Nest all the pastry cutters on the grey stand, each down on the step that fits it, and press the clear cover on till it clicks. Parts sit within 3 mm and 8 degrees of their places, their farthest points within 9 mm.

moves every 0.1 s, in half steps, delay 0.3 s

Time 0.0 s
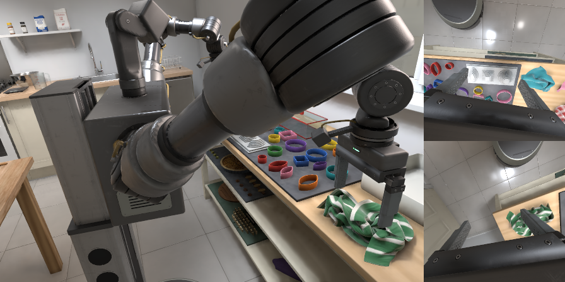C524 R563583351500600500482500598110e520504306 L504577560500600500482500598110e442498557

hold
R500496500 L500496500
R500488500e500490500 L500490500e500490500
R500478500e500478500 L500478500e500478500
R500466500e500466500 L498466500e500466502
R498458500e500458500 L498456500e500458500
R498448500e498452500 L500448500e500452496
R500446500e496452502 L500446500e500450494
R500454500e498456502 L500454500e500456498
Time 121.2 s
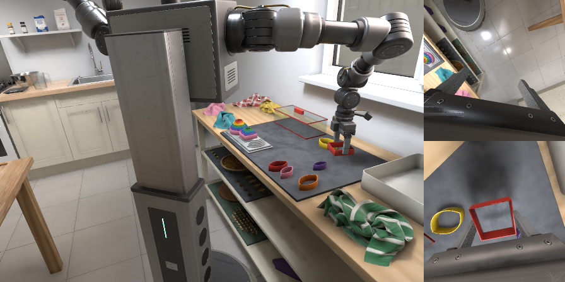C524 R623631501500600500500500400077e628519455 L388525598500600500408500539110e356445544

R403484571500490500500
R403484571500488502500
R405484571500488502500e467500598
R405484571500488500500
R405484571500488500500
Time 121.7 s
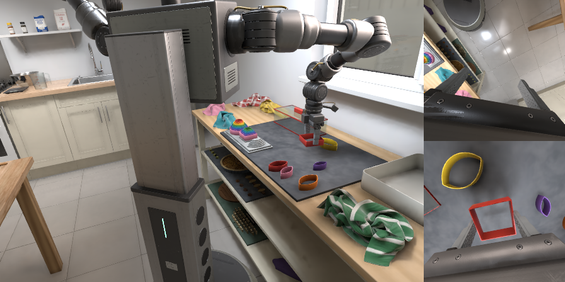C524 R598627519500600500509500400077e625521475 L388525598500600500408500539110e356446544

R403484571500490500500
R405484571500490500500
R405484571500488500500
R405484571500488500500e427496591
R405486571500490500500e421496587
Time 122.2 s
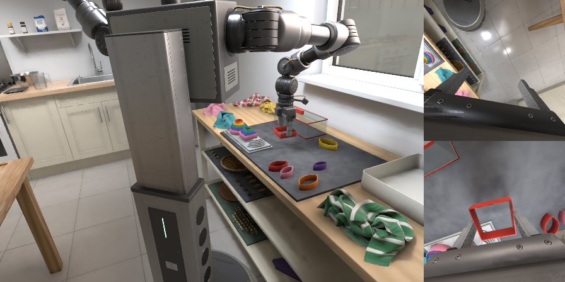C524 R574623537500600500519500402077e614522500 L388525598500600500408500539110e356445544

R405486571500490500500e417496581
R409492567500490500500e417500571
R417496563502490500500e423500559
R436504547502492500500
R458508530
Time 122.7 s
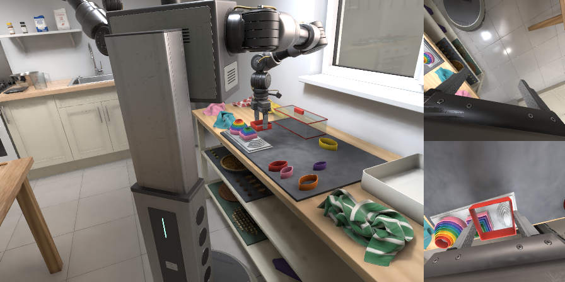C524 R549619555500600500529500404077e595521522 L388525598500600500408500539110e356445544

R482508512500498500500
hold
R500500500
hold
hold
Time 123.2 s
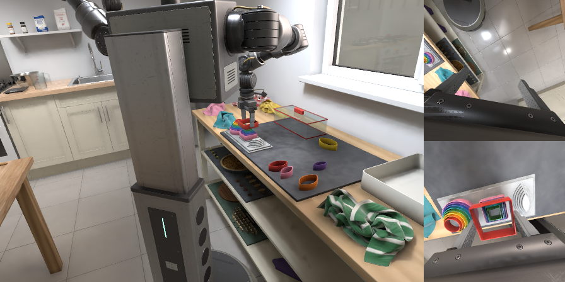C524 R537620564500600500533500406077e580523532 L388525598500600500408500539110e356445544

hold
R500520498
R502540496
R502552496
R500550500
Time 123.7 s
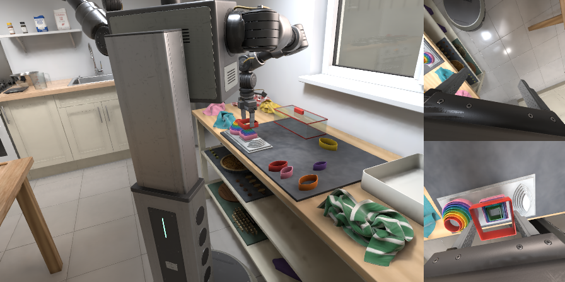C524 R537620564500600500533500406077e580523532 L388525598500600500408500539110e356445544

R500548500
R500544500
R500534500
R500526500
hold
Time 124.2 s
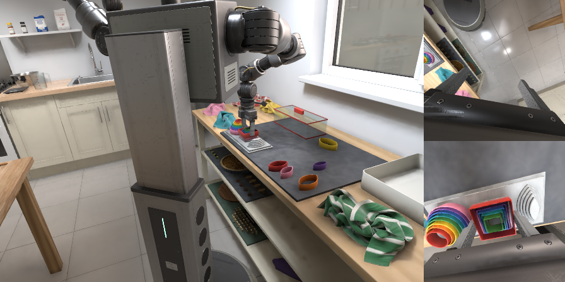C524 R537633564500600500534500406077e578531532 L388525598500600500408500539110e356445544

hold
R500500500
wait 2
R500500498500498500510
R500500500500498500505
R500500500500500500500
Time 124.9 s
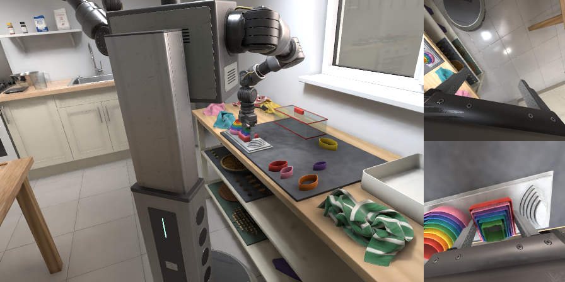C524 R537637564500600500533500406077e577535531 L388525598500600500408500539110e356445544

hold
hold
hold
R500488500
R500470498
R504446496
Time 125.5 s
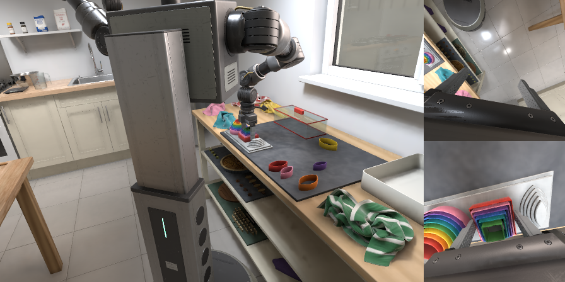C524 R537637564500600500534500406082e577535531 L388525598500600500408500539110e356445544

R508424490e526446500
R518412478e540434492
R532410460500502502500e556436477
R547428438500502500460e572448459
R559454421500502500460e577468445
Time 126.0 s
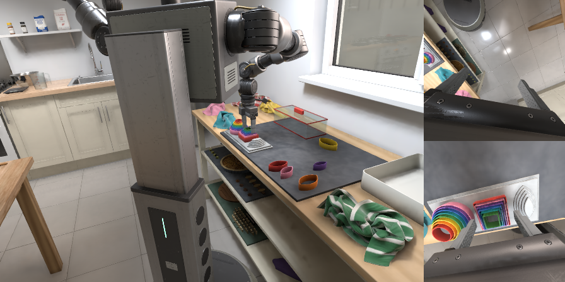C524 R538625563500600500534500406082e580528531 L388525598500600500408500539110e356445544

R567482413498504500460e579484435
R569502411498504500472e575498429
R569514411e571508423
R567522411498502500500e567510419
R567526411500504500500
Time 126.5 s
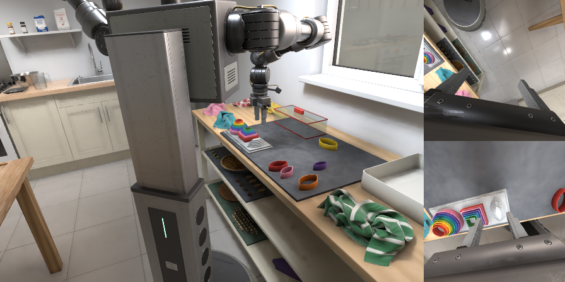C524 R552612545500600501532501405045e598517520 L388525598500600500408500539110e356445544

R567526411500504500500
R569526409
R567526411500502500500
R567526411500504500500
R567526413500504500500
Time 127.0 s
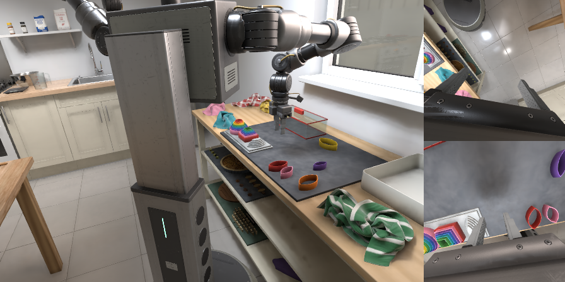C524 R569618523500600500529500404039e615520499 L388525598500600500408500539110e356445544

R567528411500504500500e529500384
R567528411
R565530415500502500500
R559532423500504500500
R547530438
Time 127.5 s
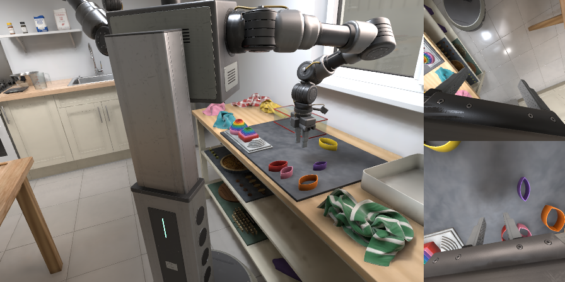C524 R586625500500600500526500404039e625522470 L388525598500600500408500539110e356445544

R534526458
R518518478
R506510492
hold
R500500500
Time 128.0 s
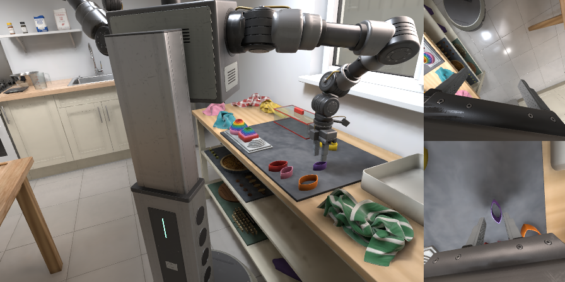C524 R599632484500600500525500403039e627522447 L388525598500600500408500539110e356445544

hold
R500502500
R500518498
R500534498
R498540498
R500534500
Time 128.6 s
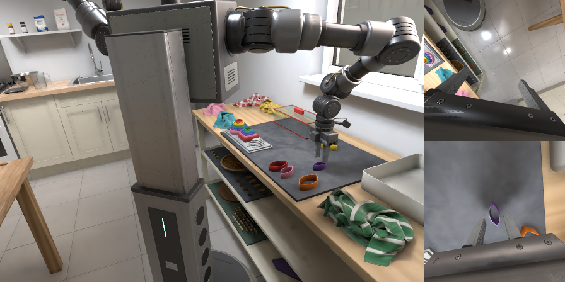C524 R599634484500600500525501403039e627522446 L388525598500600500408500539110e356445544

R500520500
hold
hold
R500500500500500500482
R500500500
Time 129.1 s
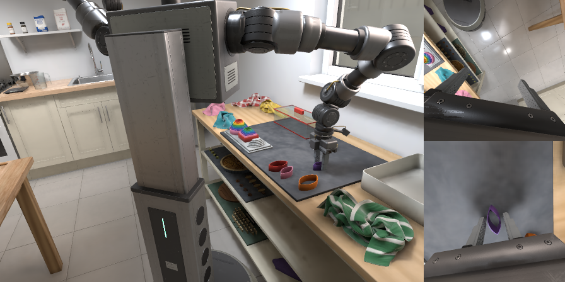C524 R599641484500600500525500403039e626527449 L388525598500600500408500539110e356445544

hold
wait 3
R500498500500500500494
R498488502
R492476510
R474466528e500490532
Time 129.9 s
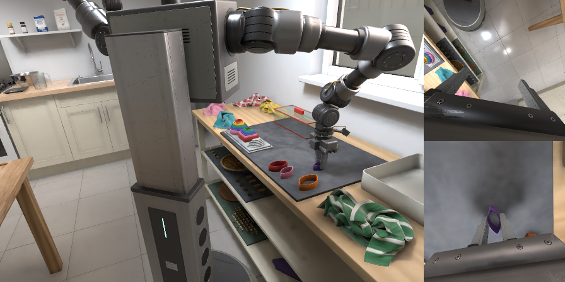C524 R599641484500600500525500403025e626527449 L388525598500600500408500539110e356445544

R454460550498498500500
R439462569498496500500
R429466581500496500500
R423470585500496500500
R423472585500496500500e469500628
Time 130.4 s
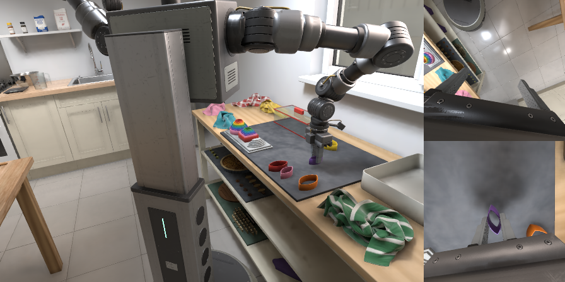C524 R594635489500600500525500403025e627525454 L388525597500600500408500539110e356445544

R423476583500496500500
R425476585500496500500
R423478585500496500500
R423478585500496500500
R423478583500496500500
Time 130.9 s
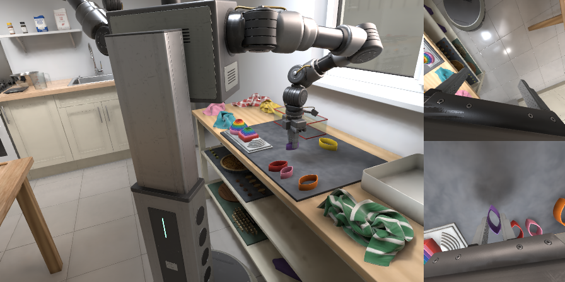C524 R575627510500600500529500404025e621525484 L388525598500600500408500539110e356445544

R425480585500496500500e431490597
R427484581e433486587
R433490573500496500500
R451498554
R468506534
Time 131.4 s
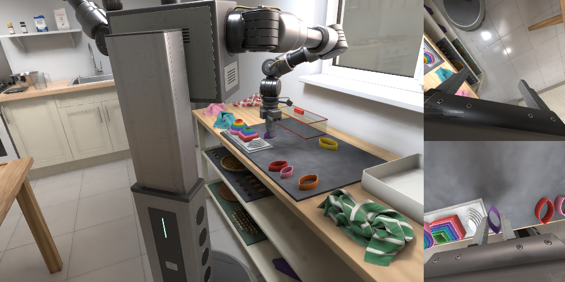C524 R556622531500600500532500405025e606525510 L388525598500600500408500539110e356445544

R486506516
R496504504
hold
hold
hold
